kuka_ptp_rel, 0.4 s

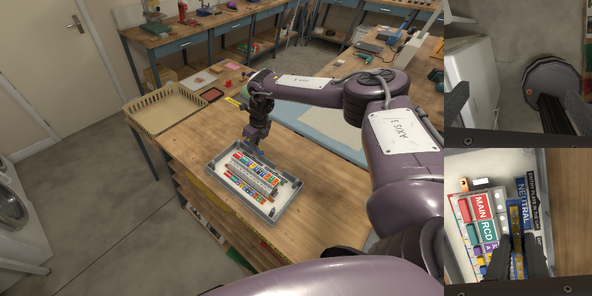R joints 91 40 -114 63 -69 11 -86, 579 -339 1004, 0 0 -100, 36 -93 0, 15. L joints 4 128 -8 117 -69 32 132, 367 430 1220, 0 0 -100, 22 -98 0, 110. Torso joints 887. Base. Head -21 49. Camera 129 -27 1596, 61 -23 -75, -35 -94 0

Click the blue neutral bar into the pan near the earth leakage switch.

R: PTP_REL {A1 -8.41, A2 -7.07, A3 -2.47, A4 -13.80, A5 7.07, A6 3.59, A7 -7.16}
R: GRIP(0.0)
L: PTP_REL {A1 0.20, A2 -0.02, A3 -0.10, A4 0.13, A5 -0.04, A6 -0.03, A7 0.02}
